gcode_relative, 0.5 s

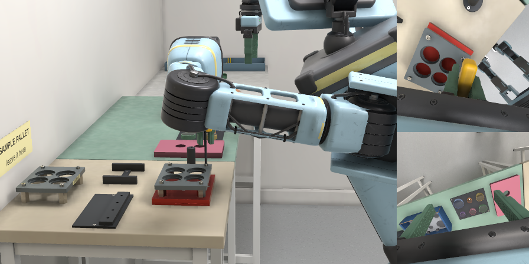R 375 -398 247, 0 0 -100, 0 100 0, 110. L 424 32 112, 0 -1 -100, -89 -46 1, 15. Base. Camera 127 1398 511, 22 -94 -26, -98 -22 -2

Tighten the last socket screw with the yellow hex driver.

T2 G91 G1 X0.0 Y-0.3 Z2.6 A0.0 B0.3 C35.4 S0.4
